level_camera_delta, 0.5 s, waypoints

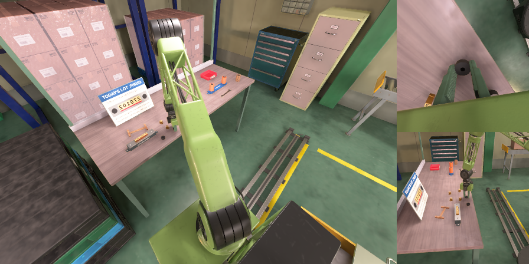R -183 877 840, -1 100 0, 37 0 -93, 28. Base. Camera 886, 0 73 68, 100 0 0

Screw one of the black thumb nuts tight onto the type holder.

R480468494500486499490 B500500500
